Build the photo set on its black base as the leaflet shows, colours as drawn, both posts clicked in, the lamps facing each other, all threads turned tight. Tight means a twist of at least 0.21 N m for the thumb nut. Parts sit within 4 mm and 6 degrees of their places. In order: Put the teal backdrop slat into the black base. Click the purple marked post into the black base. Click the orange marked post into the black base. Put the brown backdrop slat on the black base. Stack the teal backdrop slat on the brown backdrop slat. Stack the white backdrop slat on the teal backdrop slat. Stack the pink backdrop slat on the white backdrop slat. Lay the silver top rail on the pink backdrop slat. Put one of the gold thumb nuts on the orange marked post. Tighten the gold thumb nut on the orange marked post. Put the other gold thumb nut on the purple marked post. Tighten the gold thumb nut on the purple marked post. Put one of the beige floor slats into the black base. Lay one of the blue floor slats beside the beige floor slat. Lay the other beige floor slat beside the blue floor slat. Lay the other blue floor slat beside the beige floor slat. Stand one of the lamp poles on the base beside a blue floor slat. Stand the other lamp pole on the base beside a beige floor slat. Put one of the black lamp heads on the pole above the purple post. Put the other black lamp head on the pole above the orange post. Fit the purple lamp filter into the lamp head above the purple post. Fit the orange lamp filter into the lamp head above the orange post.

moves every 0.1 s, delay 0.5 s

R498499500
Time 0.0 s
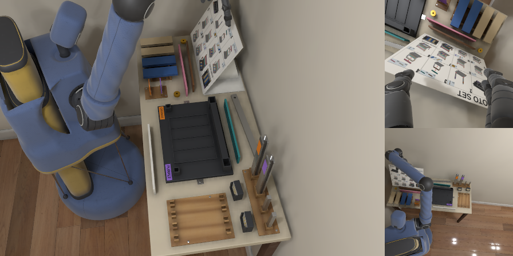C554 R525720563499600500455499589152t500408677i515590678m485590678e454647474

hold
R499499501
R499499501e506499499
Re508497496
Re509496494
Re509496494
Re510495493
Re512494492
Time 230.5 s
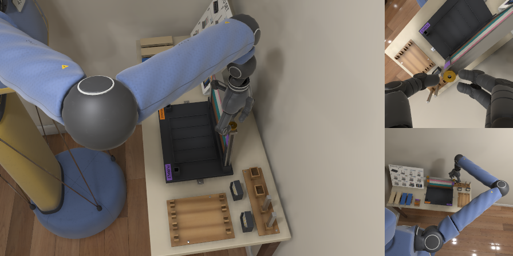C554 R530721417501600500561500579037t500469658i515529660m485529660e457606342

Rm500501500
Rt500489506i500511506m500511506
Rt500461513i500539513m500540513
Rt500434507i500570507m500569507
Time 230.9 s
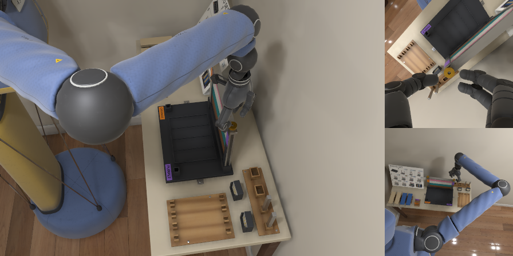C554 R530716417501600500561499579040t500468658i515531660m485530660e457603342

Rt500431494i500574493m500574493
Rt500449485i500551486
Ri500524489m500525489
Ri500508495m500508495
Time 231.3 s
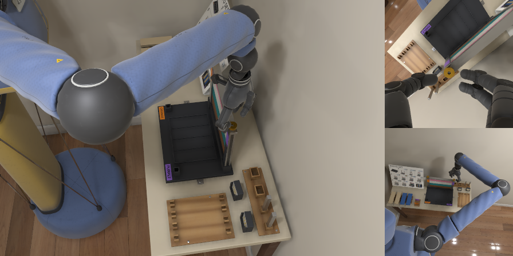C554 R530716417500600500561500579051t500462662i515536664m485536664e457603342

Rm500503498
R498497501t500503503i500495502m500496502
R497487505499498500500t500511510i500487508m500487508
R494478512499495500500t500511510i500487509m500487508
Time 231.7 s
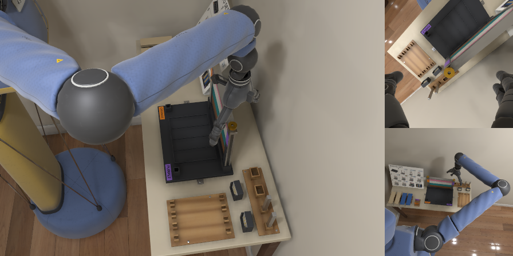C554 R530717417500600500561500579152t500387660i515614663m485614663e457603342

R487476529500491500500t500511509i500493505m500489508e505479513
R480480544500488500500t500505504i500495504e509471522
R477488554500486500500i500498501m500498501e515477528
R476498557500484501500t500510505i500490505m500492504
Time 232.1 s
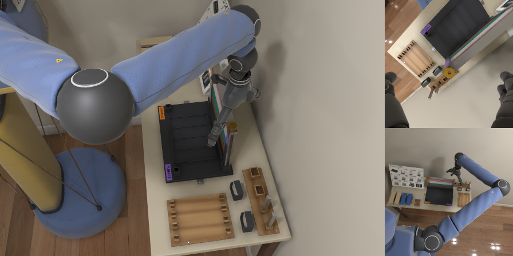C554 R530716417500600500561500579152t500383658i515614662m485616661e457603342

R476505556500483501500t500501501i500499501m500499500
R476510556500482501500e523499533
R475513555500482500500e523499535
R475513555501481500500e522501537
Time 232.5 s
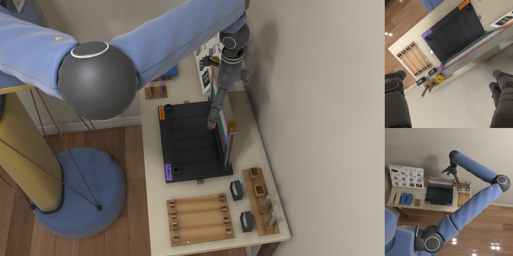C554 R524707431501600500549500587152t500395668i515604669m485604670e459594348

R475515555501481501500m500501500e522503538
R476517553501480501500e522506540
R478517551501480500500e521508541
R479517546501481500500e519514536
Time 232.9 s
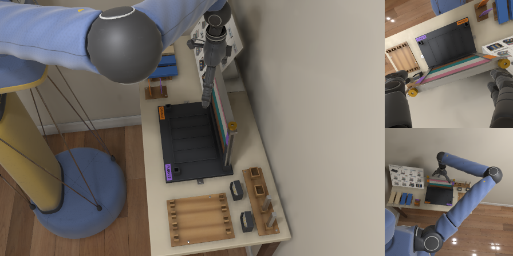C554 R514710455500600499524501597152t500397670i515602671m485602671e468590362

R479518546501481500500e519519536
R477520549501480500500e519518543
R476521551501479500500e517515548
R477521551500479500500e515514550
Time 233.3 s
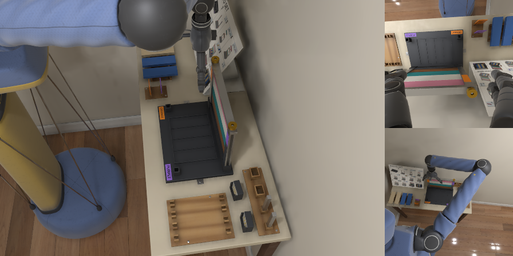C554 R504718478500600499495501600152t500396669i515603671m485603670e478590381

R477522551500479500500e513515551
R476523550501478500500e510514551
R477522549501478500500e507514551
R477523550501479500500e505515554
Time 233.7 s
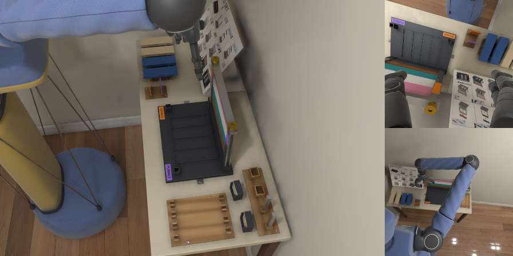C554 R495726499500600499465501594152t500396669i515603671m485603671e487595400

R477522550501479500500
R477522550501479500500
R477522550501480500500
R477522551501480500500e495516554
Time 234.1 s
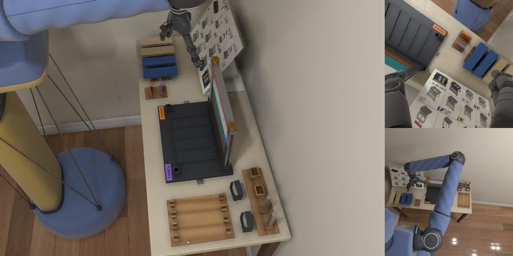C554 R486737521500600499436501577152t500396669i515603671m485603671e493600424

R477523551501480499500e491516558
R477523552501481499500e489517556
R477523552501482500500e487518553
R478523552501482500500
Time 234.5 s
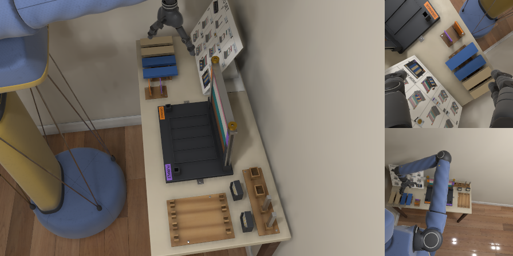C554 R477747543499600499415500553152t500396669i515603671m485603671e494607449

R478525551501483499500
R478528551501484499500
R480531546501486499500
R482534540501487500500
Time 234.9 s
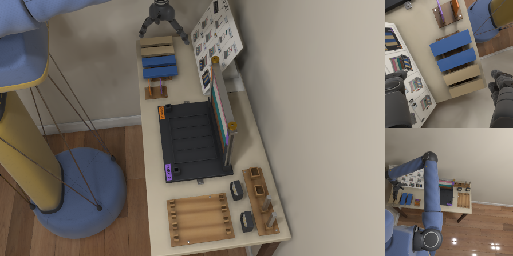C554 R467758566500600499403500526152t500396669i515603671m485603671e490613475

R488532527501490500500
R494527514501494499500e499550501
R498516503501497499500e505544489
hold
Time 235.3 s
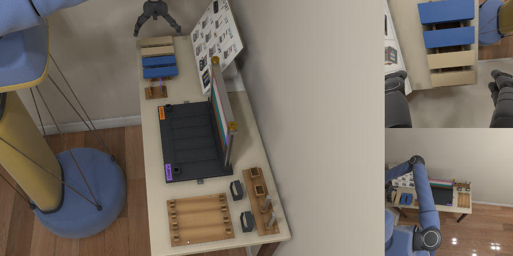C554 R460768585500600499400500503152t500396669i515603671m485603671e482623498

hold
hold
R499499500
hold
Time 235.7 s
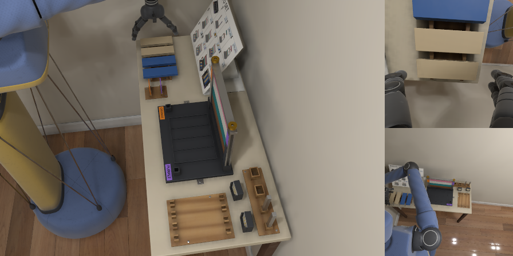C554 R454782598500600499401499488152t500396669i515603671m485603671e476638510

hold
R501500499
hold
R499499499
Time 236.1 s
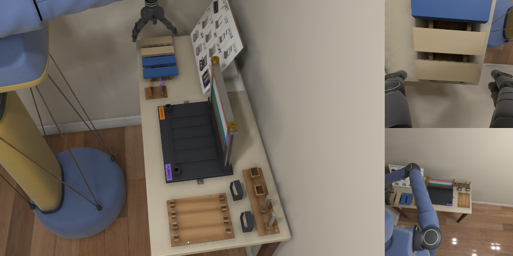C554 R454784598500600500401500487152t500396669i515603671m485603671e477642508

hold
hold
R500502498500500499500t500506504i500494504m500494504
R501505497
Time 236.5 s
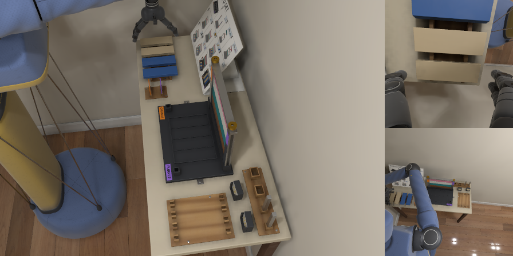C554 R455784598500600500401500487152t500396669i515603671m485603671e477642508

R500507498t500506504i500494504e501512496
R500507499t500506503i500494503m500494503e501517496
R500507500500501499500t500505503i500494503m500494503e500517497
R499505500t500505502i500494503m500495503e500515497
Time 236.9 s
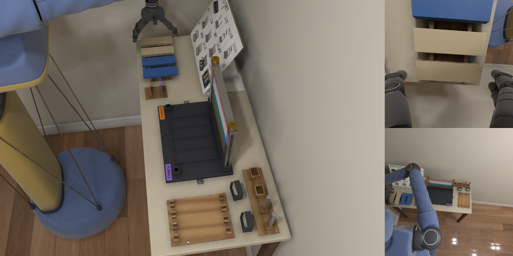C554 R455784598500600500401500487152t500396669i515603671m485603671e477643508

Rm500496502e500510498
Rt500503501i500496501m500496501
Ri500494501m500495501
Rt500503501m500494501
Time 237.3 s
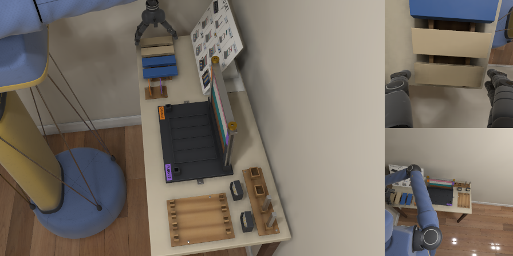C554 R455787597500600500401500487152t500402674i515596675m485597675e478647507

Rt500499500i500499500m500499500
R499499499t500508503i500494502m500494502
Rt500518506i500487504m500487504
Rt500526508i500481506m500481506
R499497500i500482505
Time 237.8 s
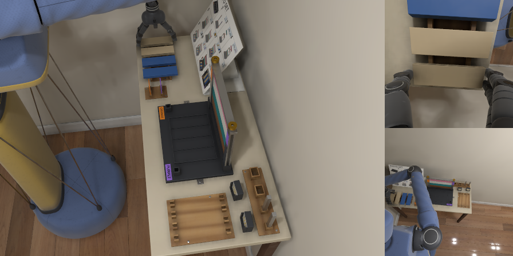C554 R455789597501600500401501488152t500408676i515589678m485589678e478650506

R499492500t500526507i500481504m500481504
R499483498
R500475493
R503468478i500481505m500481505
R506466462500500501500
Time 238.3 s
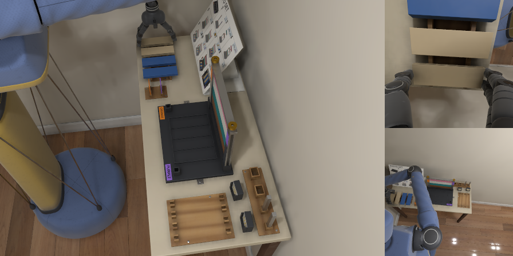C554 R455789597501600500401501488152t500409677i515586678m485587678e478650506

R509473449e523477453
R511482442e522482449
R514487439e521486445
R514491439
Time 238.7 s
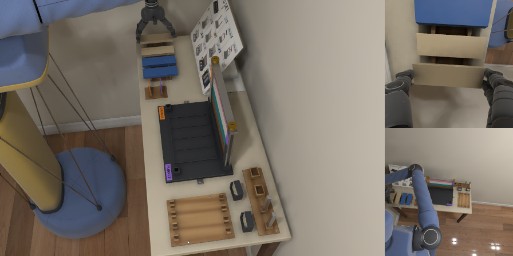C554 R456781595502600500401502488152t500410677i515586678m485587678e479646504

R514494439
R515495439e512491442
R515496439e509490443
R515497440e507491440
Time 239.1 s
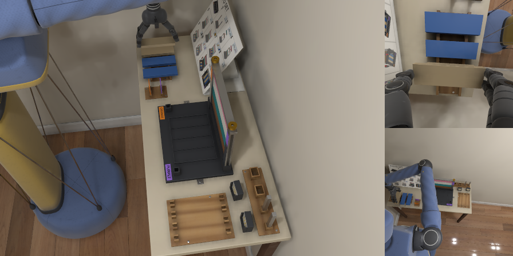C554 R460770572501600500401501488152t500410677i515587678m485587678e489636485

R516498440499500501500e504493439
R515500439e501495438
R515500440e498495439
R516501440
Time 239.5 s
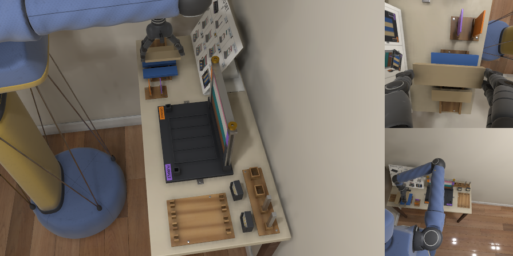C554 R467768545501600500401501488152t500410677i515587678m485587678e496631459

R517504440t500524506i500479505m500479505
R517507441e490500441
R517511443e487502444
R518515444e485510444
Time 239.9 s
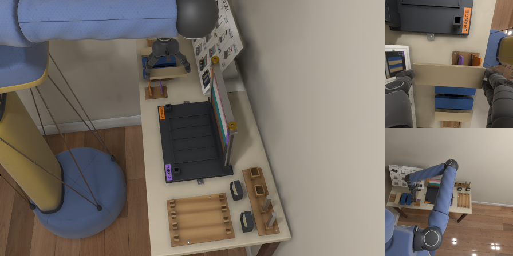C554 R473768519500600500401500487152t500410677i515587678m485587678e497628433

R518521451e484526446
R520523460
R517525475499500500500
R513518491
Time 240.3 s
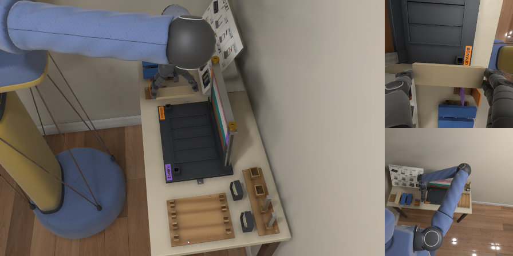C554 R481770492500600500401500487152t500410677i515586678m485586678e494627406

R506509499
hold
R499498500
hold
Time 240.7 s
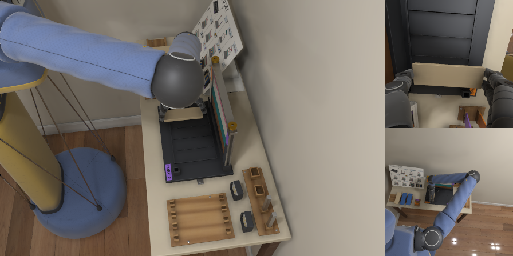C554 R490781472499600500401499487152t500409677i515586678m485586678e488634384

hold
hold
R498498503
hold
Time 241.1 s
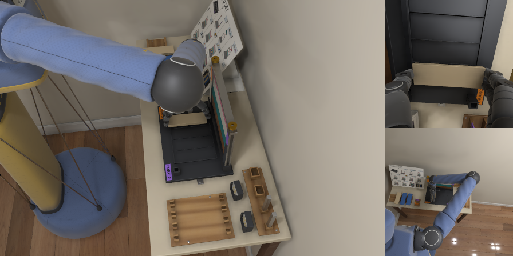C554 R492785471499600499401499487152t500409677i515586678m485586678e487637383

R498498502
hold
hold
hold
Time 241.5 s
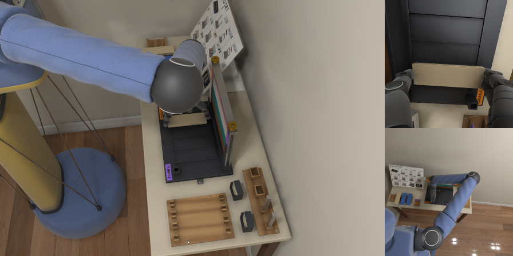C554 R492785471499600499401499487152t500409677i515586678m485586678e487637383

R500499502501499500500
R500500503
R499501502
R499502501
R499502501
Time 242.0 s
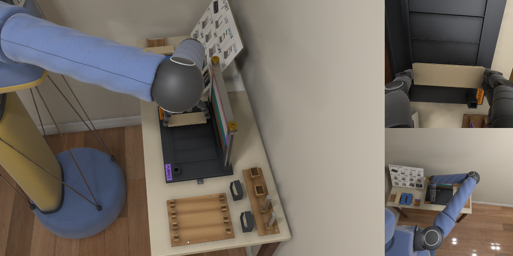C554 R492784471500600499401499487152t500409677i515586678m485586678e487637384

R499502501501500500500
R499503501
R498503500500500500500
hold
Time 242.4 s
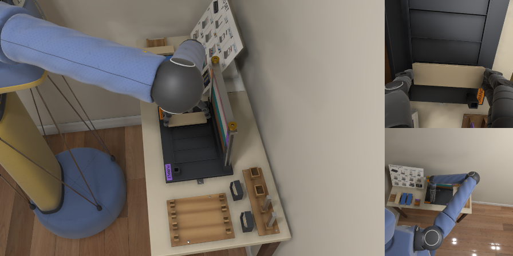C554 R493785472499600500401499486152t500409677i515586678m485586678e487638383

hold
hold
hold
hold
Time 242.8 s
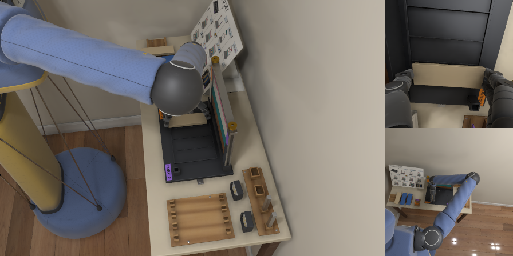C554 R493787472499600501401499486152t500409677i515586678m485586678e487639383

R499499500
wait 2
R498499500t500519506i500484504m500484504
Rt500507503i500494502m500494502
R498499500t500499500i500501500m500501500
R498498500t500498500i500502500m500502500
R499497501500501499500t500498499i500503500m500503500
R499496501500501496500t500498499i500503500m500503500
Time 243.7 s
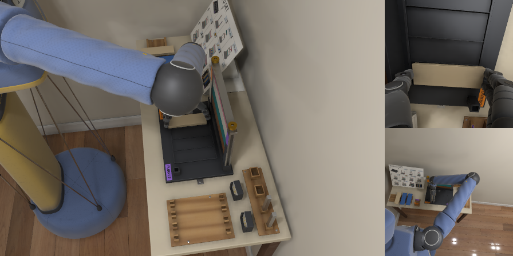C554 R492787472499600501401499486152t500409677i515586678m485586678e487639383

R498492501501500491500t500499499
R496488500502500486500i500503499m500503499
R496487500502500485500
R498488501502500486500
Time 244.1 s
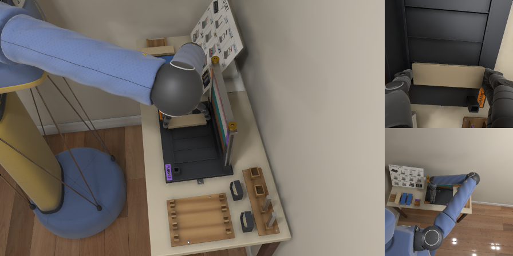C554 R492787471499600501401499486152t500407676i515588678m485588678e487639383

R503491502501500490500
R506495502500500495500
R505498502
R502499502
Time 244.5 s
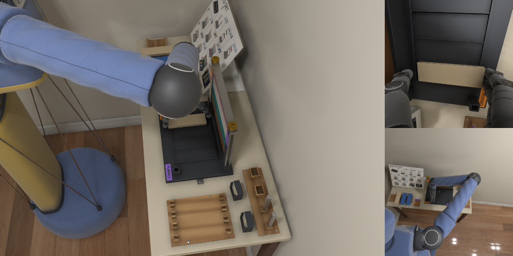C554 R492785471512599502402512487152t500405675i515591678m485591678e486639380

hold
hold
hold
R494489500501500499500t500493496i500507496m500507496
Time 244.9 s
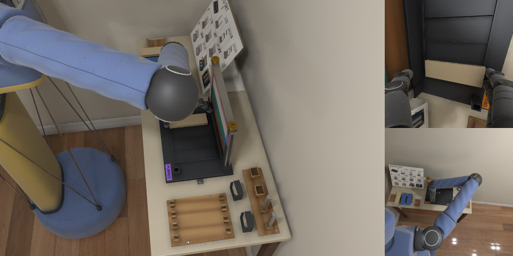C554 R493781471526597504404526487152t500406675i515592677m485593677e485638378

R488479501t500490494i500510494m500510494
R483472506e501484500
R479470515e507481514
R476473531499500502500e513485532
R474477547499500503500e519488551
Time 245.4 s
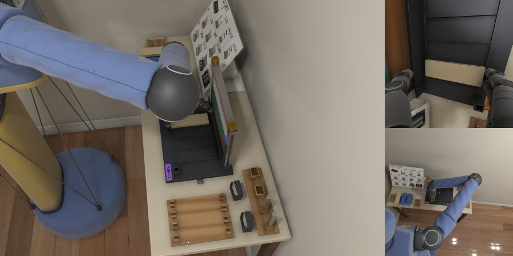C554 R495781472526596504404526487152t500406675i515593677m485593677e485638379

R476485556498500504500e520493563
R478490559498500505500e518496567
R480495559499500505500e513500562
R481499559499500506500e510506561
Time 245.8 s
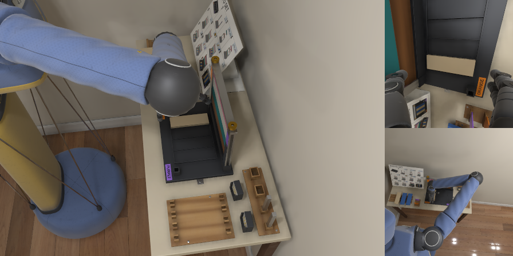C554 R488771474527596505405528487152t500396670i515602671m485602671e486632380

R481503559499500506500e507511560
R483504562499500506500e503510558
R482509561499500506500e501516557
R482509559499500506500e499517552
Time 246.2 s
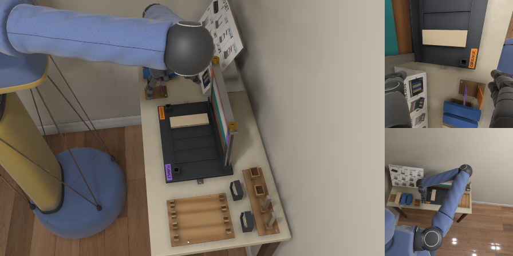C554 R478764497522598504403522487152t500395669i515603671m485603671e494628407

R482512559500500506500e495519552
R482519556500500505500e493524550
R485522551500500504500e492524544
R486526543500500503500
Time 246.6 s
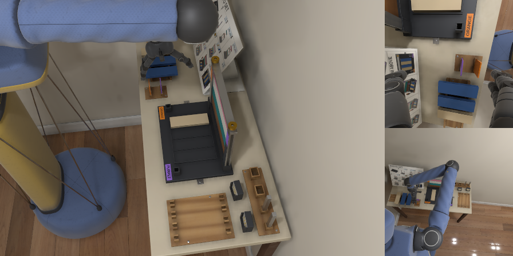C554 R472765519515599502402515487152t500395669i515603671m485603671e497631434

R491524528501500502500
R494521514501500501500
R498511504
R499503501
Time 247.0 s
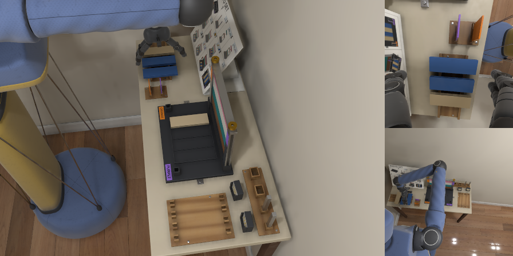C554 R464771548504600500401504487152t500395669i515603671m485603671e495638459

hold
hold
R500503500t500508505i500494504m500494504
R501506500
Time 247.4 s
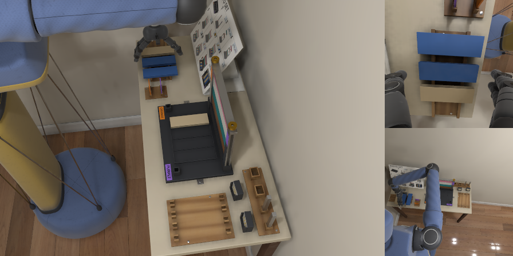C554 R460782561500600499401500487152t500395669i515603671m485603671e492648471

R501508499499500500500t500508505i500494504m500494504
R500509500t500505503i500494504m500494504
R498508500t500504502i500494503m500494503
R498505500i500493503m500493503
